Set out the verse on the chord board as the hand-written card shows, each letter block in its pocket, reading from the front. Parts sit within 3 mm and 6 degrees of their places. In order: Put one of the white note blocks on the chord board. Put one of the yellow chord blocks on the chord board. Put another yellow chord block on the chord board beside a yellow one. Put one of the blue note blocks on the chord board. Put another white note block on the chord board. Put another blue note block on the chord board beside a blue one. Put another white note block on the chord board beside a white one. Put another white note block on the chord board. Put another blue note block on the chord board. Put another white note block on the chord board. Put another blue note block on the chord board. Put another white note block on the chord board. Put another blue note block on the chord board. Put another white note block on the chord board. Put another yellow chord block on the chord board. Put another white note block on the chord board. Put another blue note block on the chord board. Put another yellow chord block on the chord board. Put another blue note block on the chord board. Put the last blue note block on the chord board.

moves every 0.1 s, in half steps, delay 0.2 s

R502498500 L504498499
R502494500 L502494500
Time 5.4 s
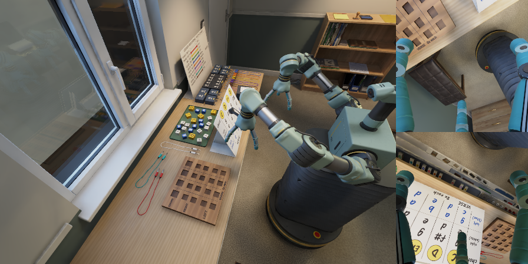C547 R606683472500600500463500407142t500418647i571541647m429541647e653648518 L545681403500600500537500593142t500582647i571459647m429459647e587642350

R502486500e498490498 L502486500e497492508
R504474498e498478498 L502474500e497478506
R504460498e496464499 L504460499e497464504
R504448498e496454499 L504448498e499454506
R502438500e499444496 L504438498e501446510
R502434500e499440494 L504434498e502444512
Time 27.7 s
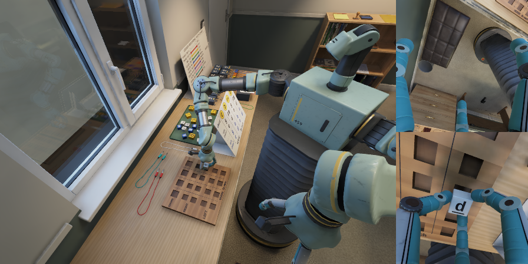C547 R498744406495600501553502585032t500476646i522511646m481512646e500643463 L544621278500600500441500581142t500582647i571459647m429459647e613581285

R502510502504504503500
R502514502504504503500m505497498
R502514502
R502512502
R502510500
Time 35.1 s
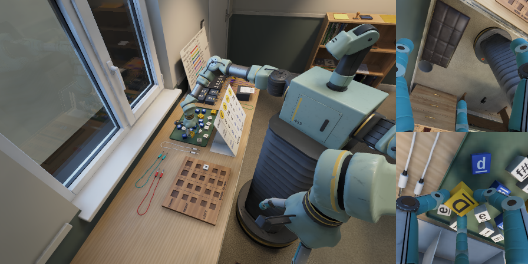C547 R474740468500600500537500593041t500471646i524513646m474515646e519637502 L545621279500600500441500581142t500582647i571459647m429459647e612582285

R484494397500600500500
R484496397500600500500
R487496399500602500500
R486496397500602500500
R484496397500602500500
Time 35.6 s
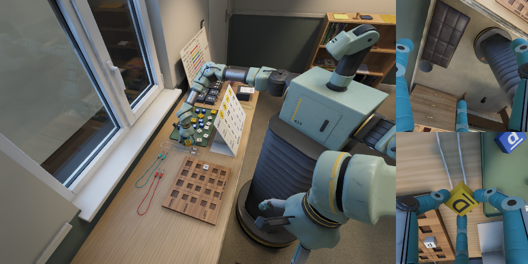C547 R470739446500600500590500544041t500471646i524514646m474515646e511639490 L544621278500600500441500581142t500582647i571459647m429459647e612582285

R484496397500602500500
R484496397500600502500
R484496397500600502500
R485496399500600500500e474518407
R484496397500602500500
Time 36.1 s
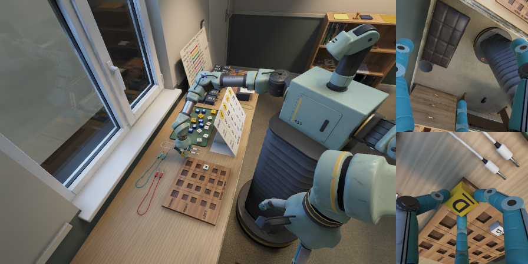C547 R466738424500600500596500471041t500471646i524514646m474515646e503643474 L544621278500600500441500581142t500582647i571459647m429459647e613582285

R484496397500602500500
R486496397500602502500
R487498399500600502500
R487500399500598502500
R487508405500592500500
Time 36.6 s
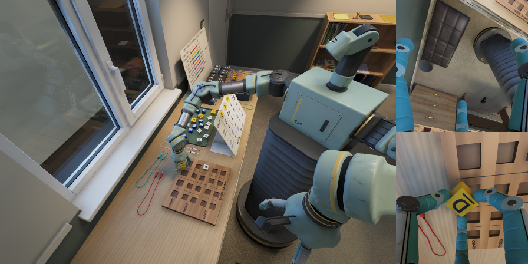C547 R461739402500600500549500413041t500471646i524514646m474515646e499647455 L544621278500600500441500581142t500582647i571459647m429459647e613581285

R489516415498580500500
R492526441498554500500
R498530466498528502500i493498498m507496498
R500522488
hold
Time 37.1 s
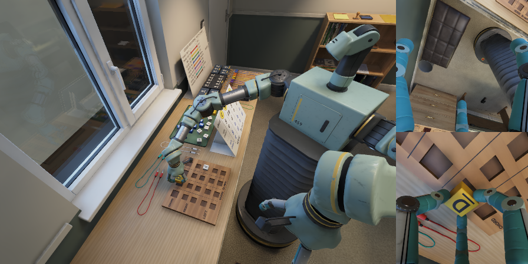C547 R458742383501600500493500400041t500471646i524514646m474515646e499653435 L544621278500600500441500581142t500582647i571459647m429459647e613581285

hold
hold
hold
hold
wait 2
R504496503
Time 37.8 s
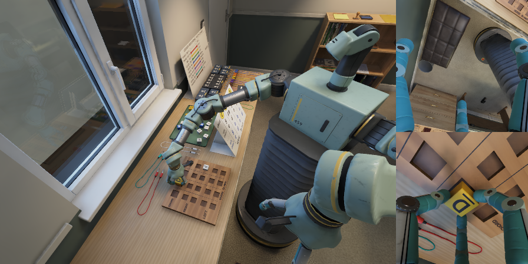C547 R458745382500600500491500400041t500471646i524514646m474515646e500656432 L544621278500600500441500581142t500582647i571459647m429459647e613581285

hold
hold
hold
R504502501502498502500
R506506501
R508510501
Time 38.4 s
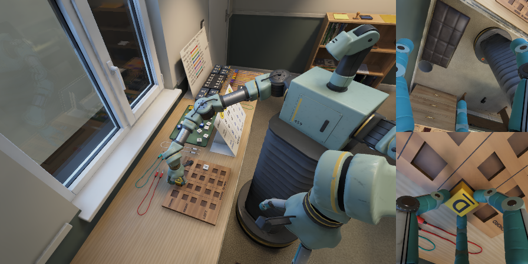C547 R458745383500600500491500400041t500471646i524514646m474515646e500656432 L544621278500600500441500581142t500582647i571459647m429459647e613581285

R506508501500498502500
R504508501
R502506502
R504504501
hold
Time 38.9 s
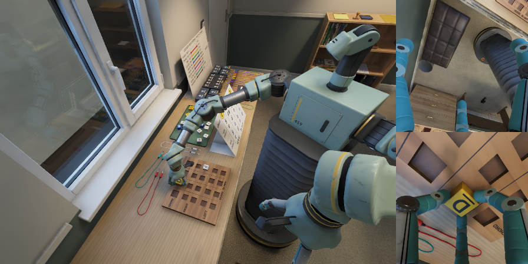C547 R458747383498600501493500400041t500472646i524514646m474515646e501657432 L544621278500600500441500581142t500582647i571459647m429459647e613581285

R504498501
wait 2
R504498501t500503499i496498499m506497498
Rt500501500i498499500m502499500
R504500501t500499500i501500500m499500500
Rt500498500i502501500m498501500
R502496502t500496500i503502500m497501500
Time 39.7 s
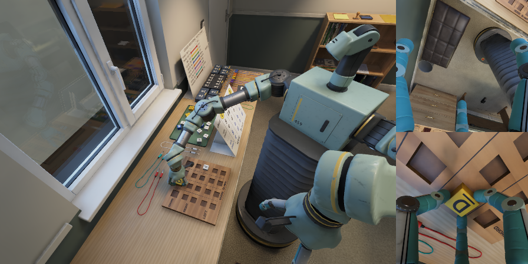C547 R458748383499600501493500400042t500471646i524515647m474515647e501658431 L544621278500600500441500581142t500582647i571459647m429459647e613581285

R502488502t500496500i503502500m497502500
R504474501i504502500m498501500
R505458505
R508448531500502500500t500499500
R511448565500504498500
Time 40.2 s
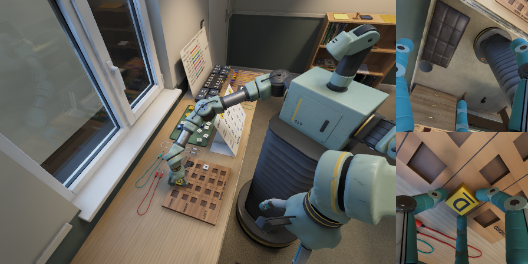C547 R458747383499600501493500400050t500467646i528517647m470517647e501657432 L544621278500600500441500581142t500582647i571459647m429459647e613581285

R516462609501508496500
R520476639501510496500
R523490656503514494500
R523496660503514494500
R525498660503514494500
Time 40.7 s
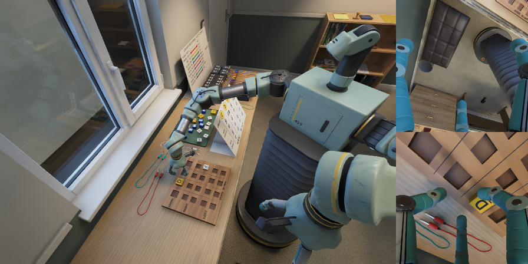C547 R460739398500600501489501401052t500466646i530517647m470517647e499650450 L545621278500600500441500581142t500582647i571459647m429459647e613581285

R525498660503512494500
R525496660503512494500
R523496662503512494500
R523496662503514494500
R523496660503514496500
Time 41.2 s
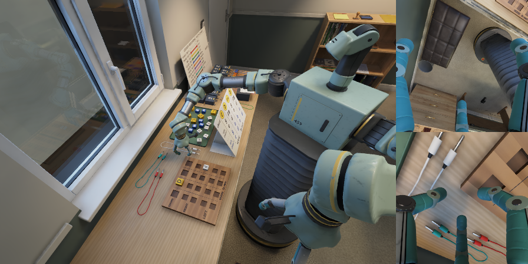C547 R465739433505600503479504402052t500466646i530517647m470517647e505646478 L544621279500600500441500581142t500582647i571459647m429459647e613581285

R525496660503514496500
R525496660503512496500
R523496660503512494500
R523496660503512494500
R523498656503512496500
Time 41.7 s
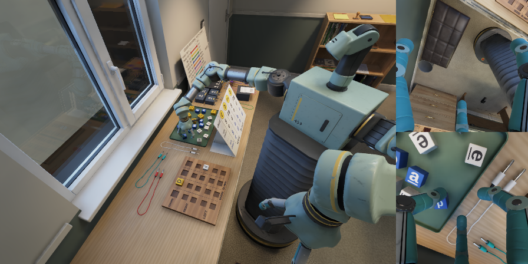C547 R471739468509600504470507405052t500466646i530517647m470517647e517642497 L544621279500600500441500581142t500582647i571459647m429459647e613582285

R524498648505512495500
R521502630504510497500
R517506611504508497500
R513514581502506498500
R509518555
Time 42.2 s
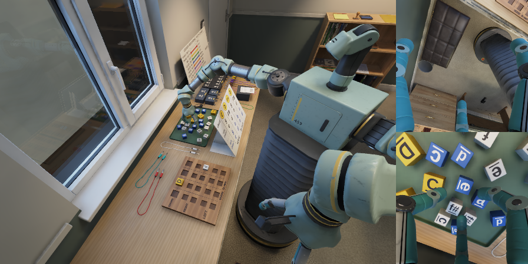C547 R476739501513599505462510408052t500466646i530517647m470517647e524639506 L544621279500600500441500581142t500582647i571459647m429459647e612582285

R506514527
hold
hold
hold
hold
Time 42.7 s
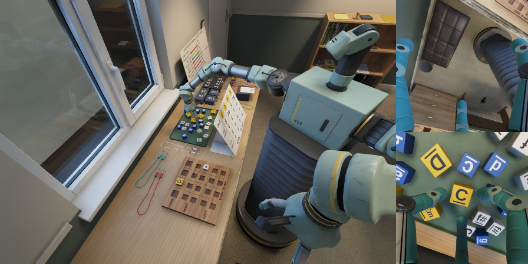C547 R477742513515599506460511409052t500466646i530517647m470517647e524641506 L544621279500600500441500581142t500582647i571459647m429459647e612582285

hold
R504496497
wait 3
R504508499
R504522499502500502500
R504534499
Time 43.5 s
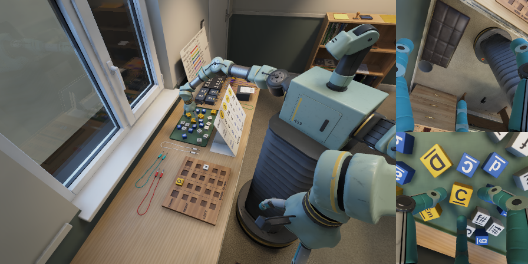C547 R477742513515599506460511409052t500466646i530517647m470517647e525640506 L544621279500600500441500581142t500582647i571459647m429459647e612582285

R502538500e478526473
R502534500
R502528498
hold
hold
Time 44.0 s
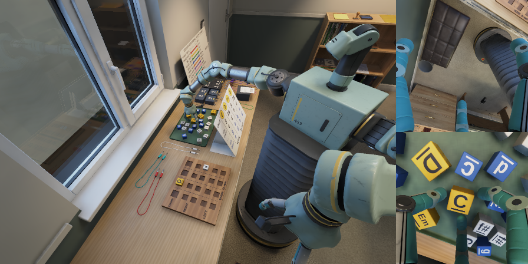C547 R477749513514599507459512409052t500466646i530517647m470517647e522644503 L544621279500600500441500581142t500582647i571459647m429459647e612582285

R504498499
hold
hold
Rt500504500i496497500m504498500
Ri495497500m505498500
Rt500505500m505498500
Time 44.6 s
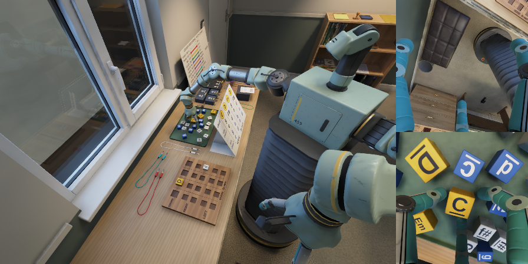C547 R477752513514599507459512409052t500466646i530517647m470517647e521646502 L544621279500600500441500581142t500582647i571459647m429459647e612582285

Rt500504500i495497500m505497500
Rt500499500i499499500m505497500
Rt500502499i496497498m504498498
Rt500506498i492495497m507496497
hold
